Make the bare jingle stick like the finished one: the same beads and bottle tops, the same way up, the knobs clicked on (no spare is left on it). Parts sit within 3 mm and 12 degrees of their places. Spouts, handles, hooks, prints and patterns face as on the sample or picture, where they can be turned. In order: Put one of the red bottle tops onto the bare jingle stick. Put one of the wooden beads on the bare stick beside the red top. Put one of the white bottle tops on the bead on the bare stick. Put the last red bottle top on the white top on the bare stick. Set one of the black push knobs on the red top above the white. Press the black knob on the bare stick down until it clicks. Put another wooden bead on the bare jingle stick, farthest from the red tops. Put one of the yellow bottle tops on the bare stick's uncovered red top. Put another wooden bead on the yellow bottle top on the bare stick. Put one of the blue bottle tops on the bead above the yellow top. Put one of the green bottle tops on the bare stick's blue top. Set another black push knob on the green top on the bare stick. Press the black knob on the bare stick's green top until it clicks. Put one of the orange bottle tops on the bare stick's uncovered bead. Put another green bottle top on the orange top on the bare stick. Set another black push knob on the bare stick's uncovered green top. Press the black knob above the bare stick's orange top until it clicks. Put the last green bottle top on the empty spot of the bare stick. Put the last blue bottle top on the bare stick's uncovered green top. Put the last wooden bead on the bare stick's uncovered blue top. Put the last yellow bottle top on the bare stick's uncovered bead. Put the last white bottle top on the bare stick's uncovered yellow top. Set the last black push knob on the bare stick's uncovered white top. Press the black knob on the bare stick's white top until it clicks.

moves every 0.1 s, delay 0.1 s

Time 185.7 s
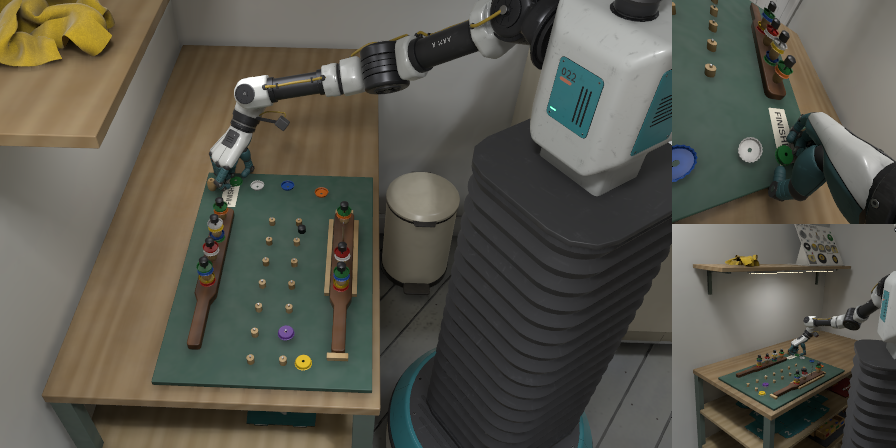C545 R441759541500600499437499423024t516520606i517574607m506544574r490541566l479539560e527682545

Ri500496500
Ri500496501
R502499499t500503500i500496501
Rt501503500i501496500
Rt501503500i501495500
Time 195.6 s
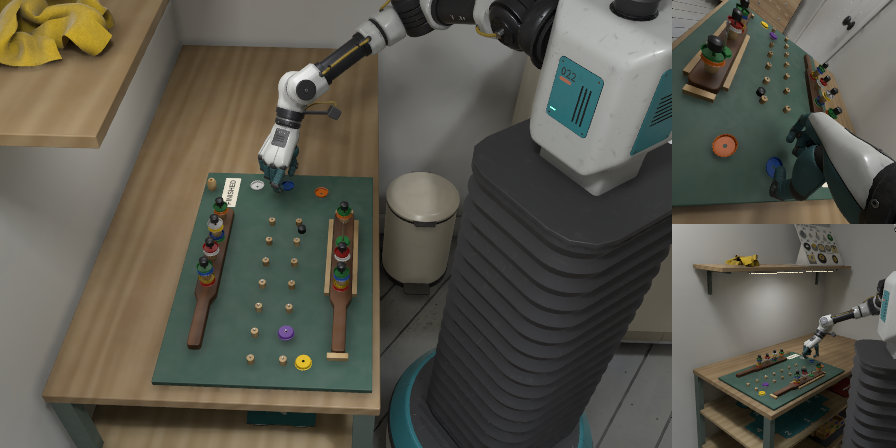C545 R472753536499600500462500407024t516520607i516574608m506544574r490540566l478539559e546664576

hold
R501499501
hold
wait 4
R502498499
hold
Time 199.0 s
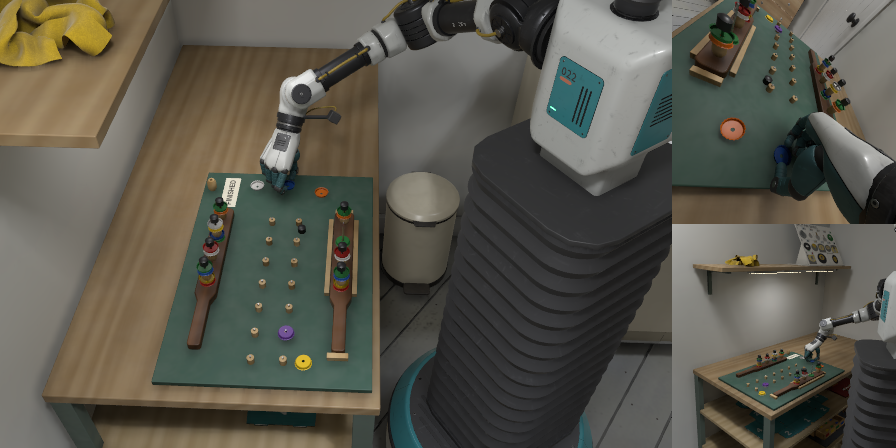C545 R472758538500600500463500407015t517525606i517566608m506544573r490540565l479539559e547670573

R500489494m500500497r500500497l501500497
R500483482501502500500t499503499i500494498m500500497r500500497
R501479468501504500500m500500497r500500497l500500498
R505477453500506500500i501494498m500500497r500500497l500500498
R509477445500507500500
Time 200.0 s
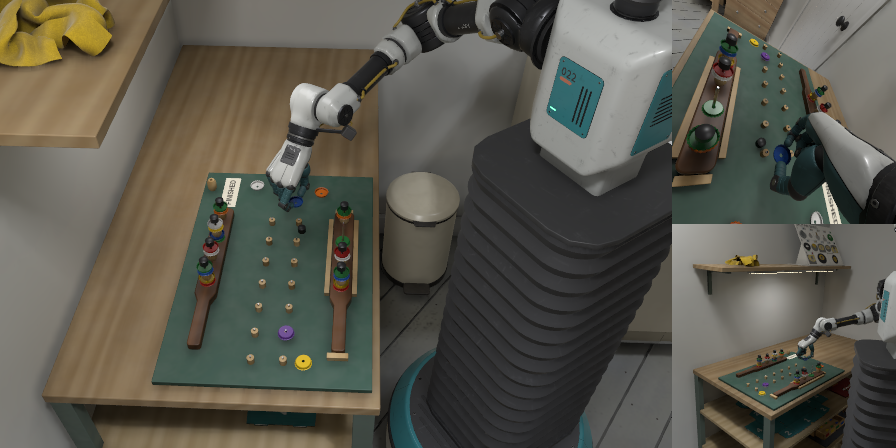C545 R482742504500600501448501414014t517526607i517566609m507544565r490541558l479540552e555676573

R546482463500509500500
R545485471500507500500
R540490478500505500500
R530495485500503500500
R520499490500503499500
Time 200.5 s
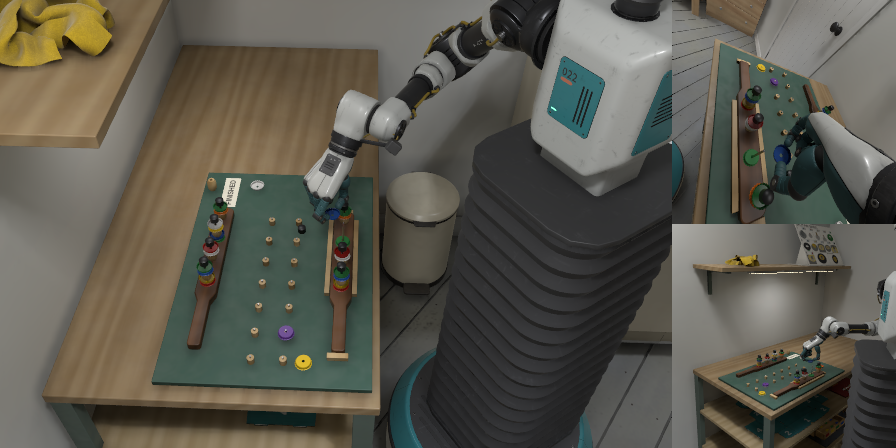C545 R502736490500600500439500421015t517526607i517566609m507545564r490542557l478541552e573691566

R509502495
R503503497
hold
hold
hold
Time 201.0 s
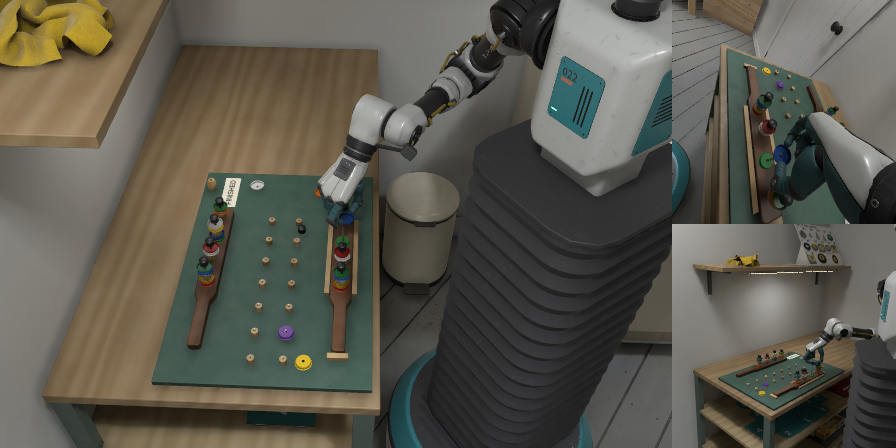C545 R506737489500600500437500422015t517526607i517566609m507545564r490542557l478541552e576695563

hold
hold
hold
R499500498
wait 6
R498501498
R497502498
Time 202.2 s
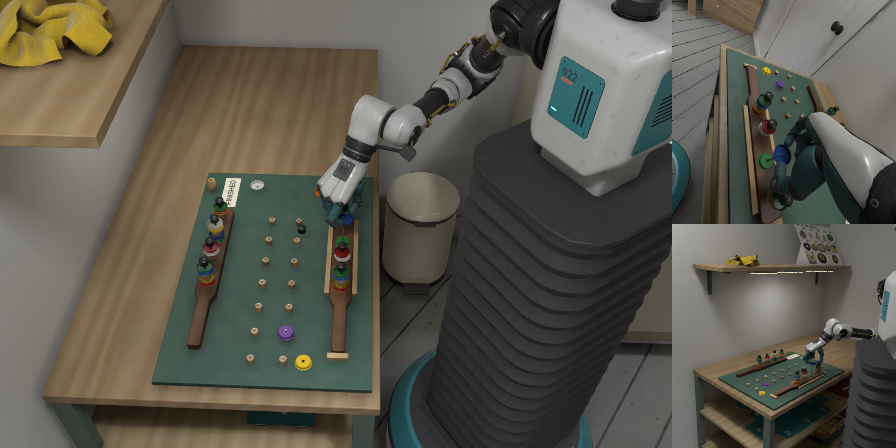C545 R505737489500600500437500422015t517526607i517566609m507545564r490542557l478541552e576695563

R497503498
R498502499
R498502499
hold
R499501498
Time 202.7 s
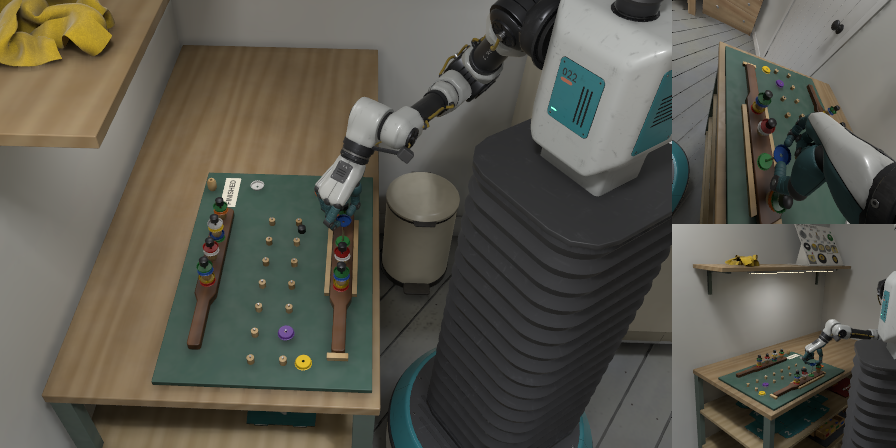C545 R504738489500600500437501422015t517526607i517566609m507545564r490542557l478541552e576696562

R500501498
R500503498
R500505498
R500509498
R500513499
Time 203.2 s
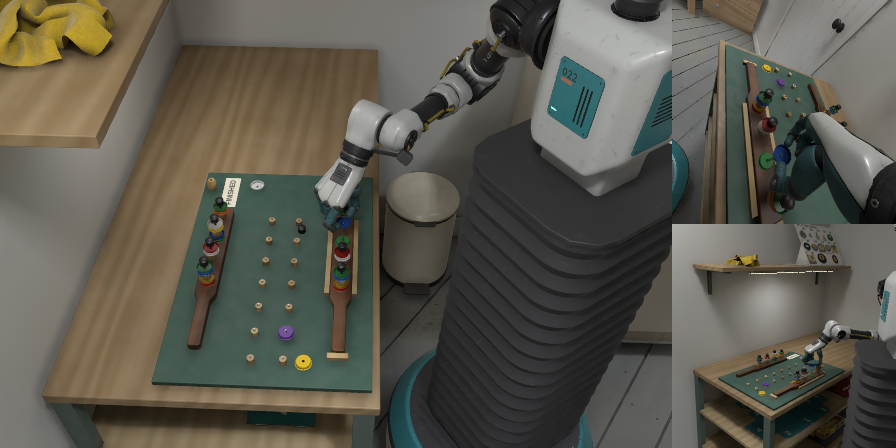C545 R504740488500600500437501422015t517526607i517566609m507545564r490542557l478541552e578698560

R500518499
R500520499
R500519498
R500516498
R500511499
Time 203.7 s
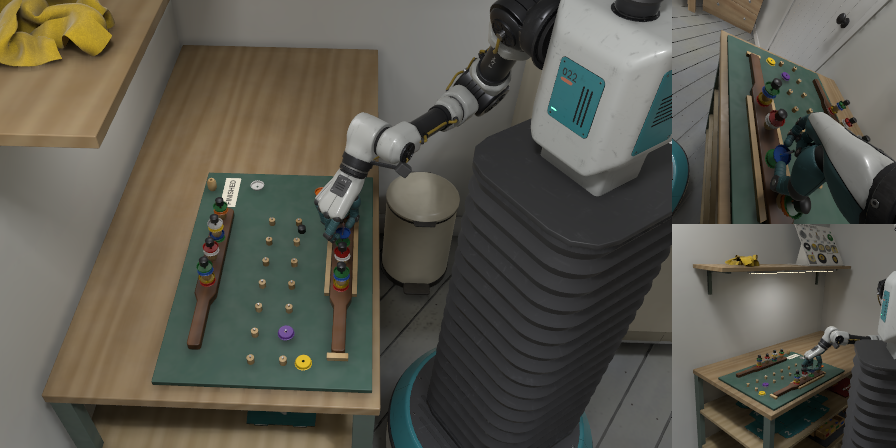C545 R504749488501600500437501422015t517526607i517566609m507545564r490542557l478541552e582702554

hold
R500501499
hold
Rt498503498i501494497r499501499l500501500
hold
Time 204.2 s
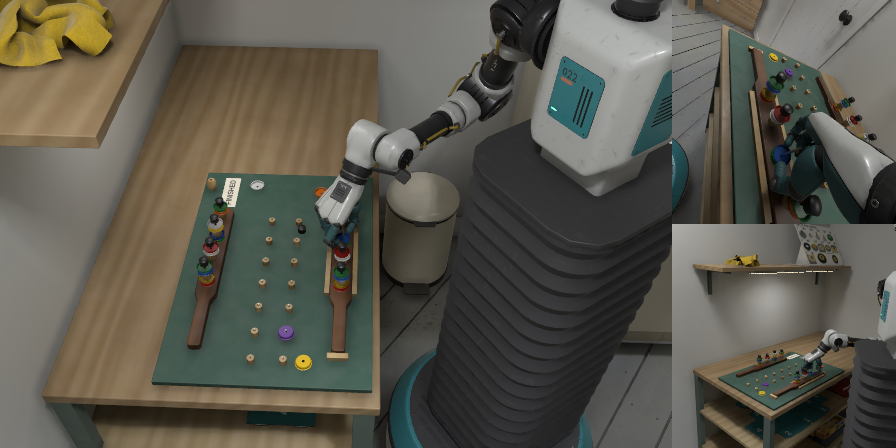C545 R504751488500600500437501422015t517526607i517566609m507545564r490542557l478541552e583703553

hold
Rt500501499i501497498
Rt501500500i500499500r501499500l500499500
Rt500498500i500502500
Rt499495500i499504500
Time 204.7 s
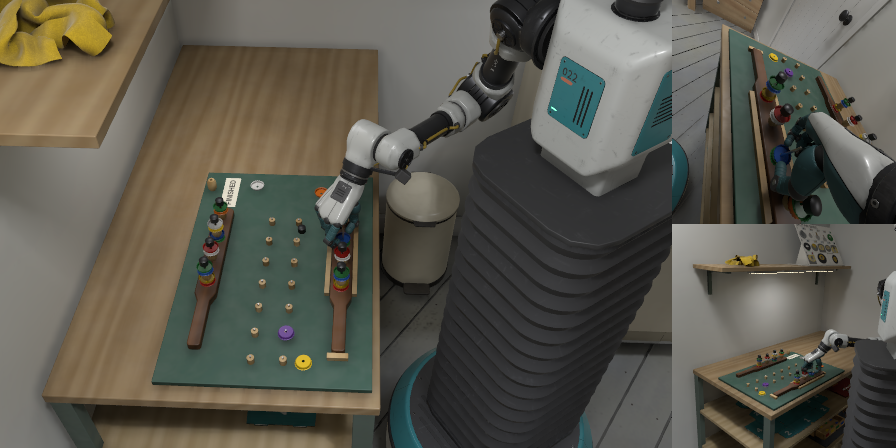C545 R504751488500600500437501422015t517525607i517566608m507545564r490542557l478541552e583703553

Rt499493501i499508500m500499503r500499502l501500501
Rt500496500m500499505r500498503l501499504
Rt500499499i500504499m500500506r499499505l500499503
Ri500501499m500500506l500499505
Rm500500505
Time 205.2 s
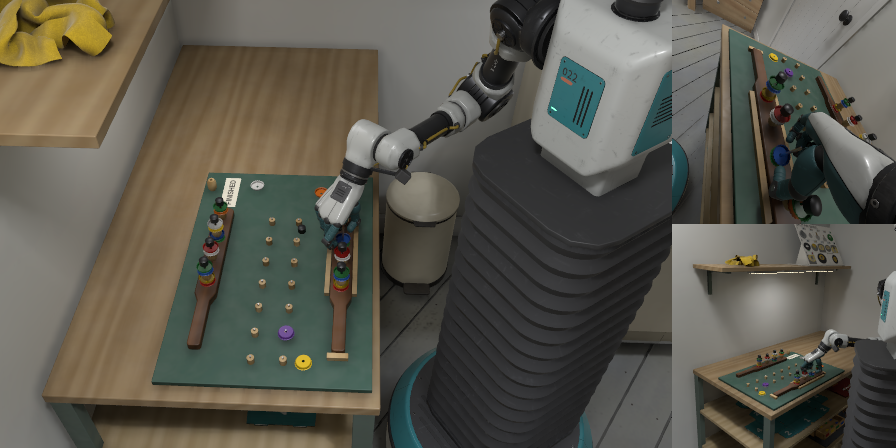C545 R504751488500600500437501422024t516520607i517574608m507544571r490540562l478540556e583703553

Rr500500502l501499504
R500495499r500500502l501500502
R500488499r500500502
R498477500500501500500r500500502
R493466502500503501500
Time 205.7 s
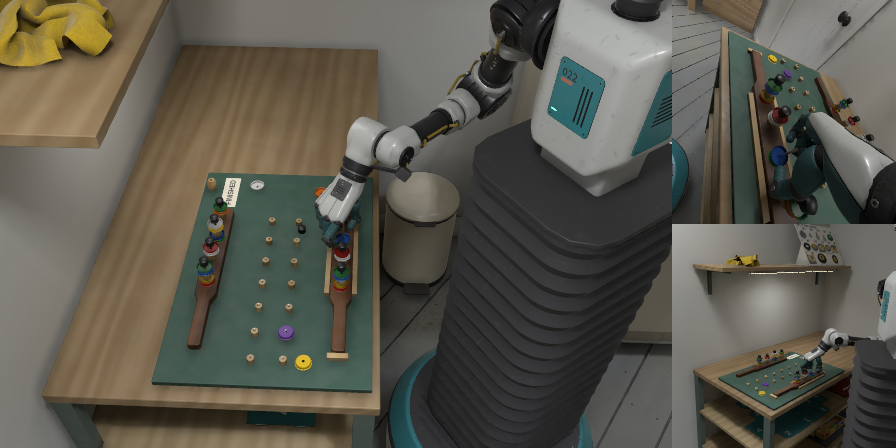C545 R504748489500600500437500422024t516520606i516574608m506544574r490540565l479539559e581701556

R484463508500505500500
R473471515500506500500
R462485522500507500500
R454498527500509500500
R450506530501510500500
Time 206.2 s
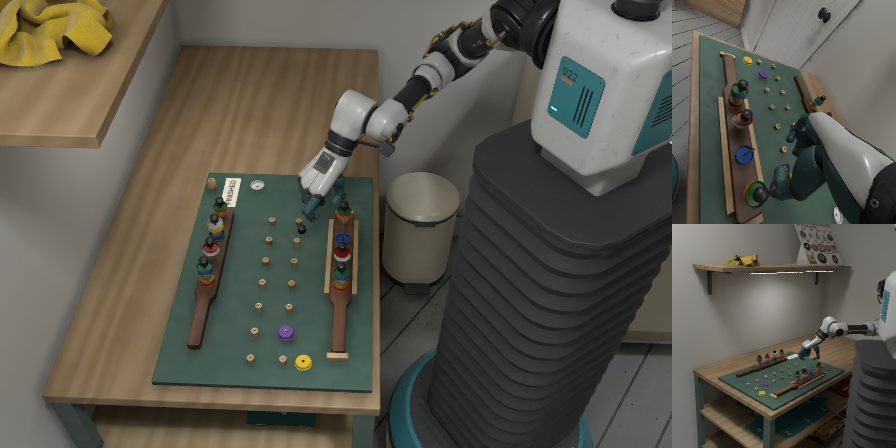C545 R491737497500600500429500429024t516520606i516574608m506544574r490540566l479539559e563684571

R449509530501510500500
R449510530500510501500
R450510530500510501500
R449510531500510501500
R450509530500510500500
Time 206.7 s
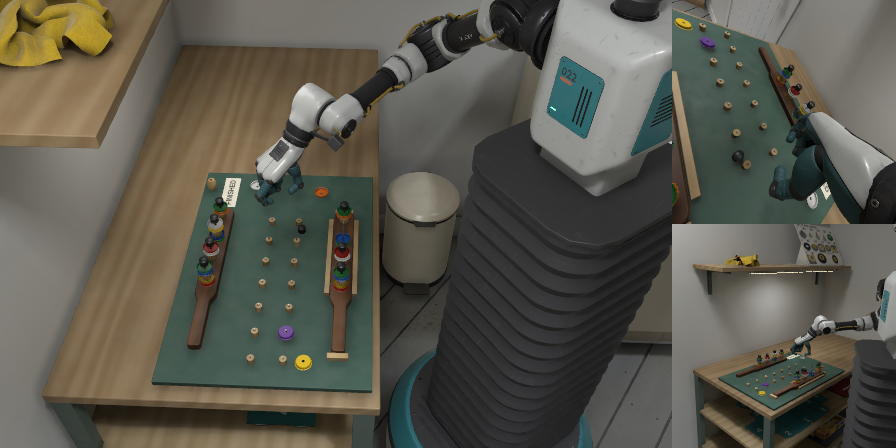C545 R466742512500600500419500442024t516520606i516574608m506544574r490540566l479539559e553683568

R450509530501510500500
R450509530501509501500
R449510530501509501500
R451510530501509501500
R455509527500508501500
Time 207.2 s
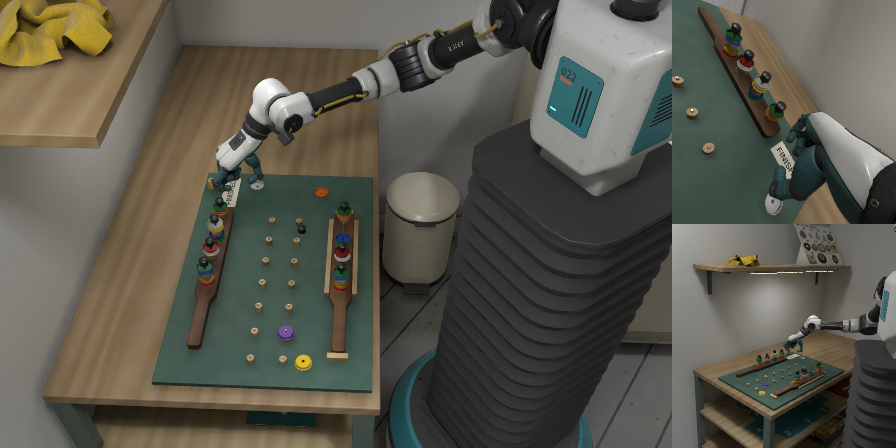C545 R442748527500600500411500455024t516520606i516574608m506544574r490540566l479539559e541689553

R460507524501506501500
R469505519501504501500
R479503512501503501500
R489501507
hold
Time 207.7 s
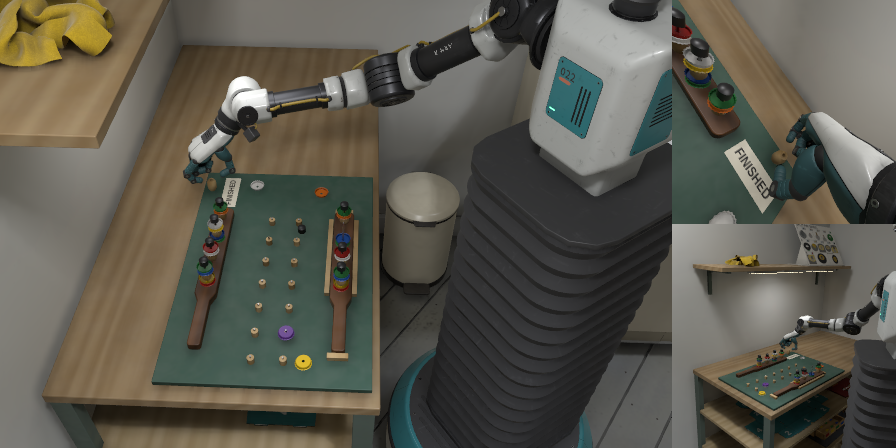C545 R428751535500600500408500461024t516520606i516574608m506544574r490540566l479539559e528687541

hold
hold
hold
hold
R502497500
R503497500
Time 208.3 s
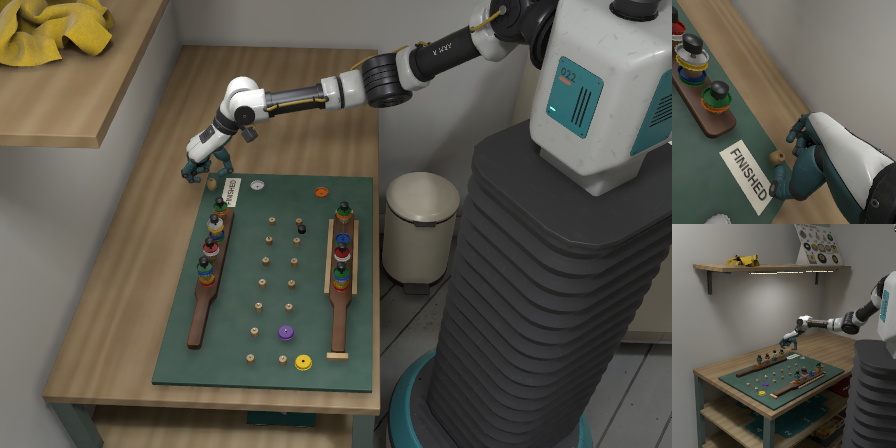C545 R427751535499600500408500461024t516520606i516574608m506544574r490540566l479539559e528686540

hold
R503497499
hold
hold
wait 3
R501501500t501504500i501495500
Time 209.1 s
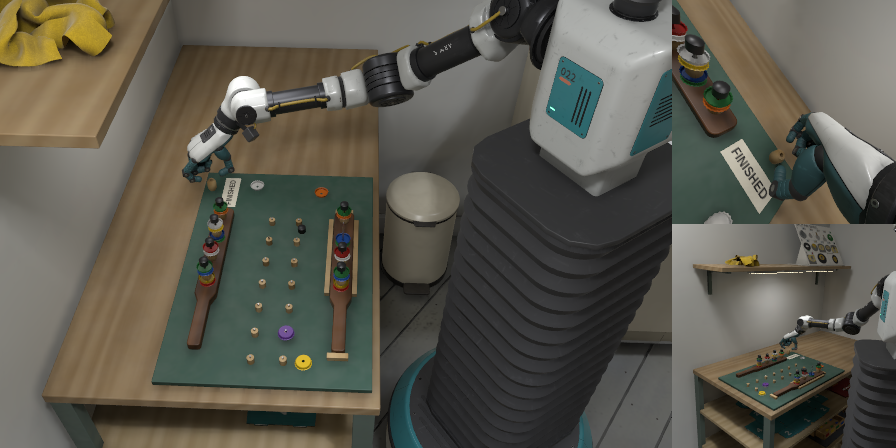C545 R428750536499600500408500461024t516520606i516574608m506544574r490540566l479539559e529687541

R501505500
R501508499i500496500
R502509499t500501500
R502507499t500504499i501496499m500500498r500501498l500500498
R502505500t499499500i500499500m500500501r500500501l500499500
